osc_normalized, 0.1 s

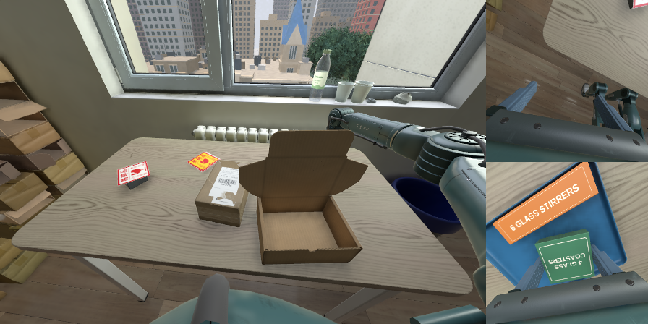R 590 -416 22, 0 0 -100, -39 -92 0, 83. L 340 490 204, 0 0 -100, 0 -100 0, 110. Base. Head -8 38. Camera 115 -12 448, 78 -11 -61, -14 -99 0

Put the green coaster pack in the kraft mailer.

[-0.007, -0.002, 0.091, 0.000, 0.000, 0.000, -0.33, 0.000, 0.000, 0.000, 0.000, 0.000, 0.000, -1.00, 0.000, 0.000, 0.000, 0.000, 0.000]
